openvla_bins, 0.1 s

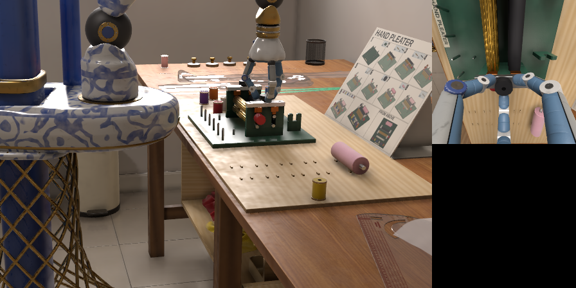R 127 -125 1838, -2 96 29, 96 10 -27, 32, tips 0 -24 146, 21 12 146, -21 12 146. Base. Camera 1338, 2 -96 -29

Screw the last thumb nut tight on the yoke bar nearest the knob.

128 128 128 129 89 116 58 128 127 128 128 128 128 128 128 128 128 128 128
